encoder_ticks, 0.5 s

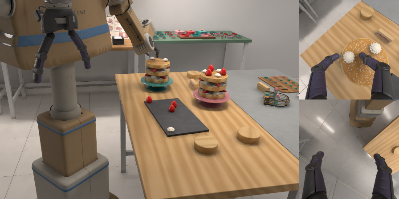R joints 128 32 -109 107 -84 31 71, 366 -249 1301, 0 0 -100, 0 100 0, 126, tips 0 -74 146, 0 74 147. L joints 12 29 116 93 45 -79 15, -115 762 1061, -4 56 -83, 100 6 0, 51, tips 0 34 146, 0 -33 147. Torso joints 732. Base. Camera 941 -661 1522, -55 73 -40, 79 61 3
3509,2413,810,3261,1095,2405,2854,126,0,-74,146,0,74,147,2186,2377,3367,3105,2560,1151,2222,51,0,34,146,0,-33,147,732,0,0,2048

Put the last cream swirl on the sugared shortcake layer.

3508,2412,809,3259,1095,2405,2853,126,0,-74,146,0,74,147,1981,2247,3028,3297,2741,945,2437,51,0,34,146,0,-33,147,732,0,0,2048
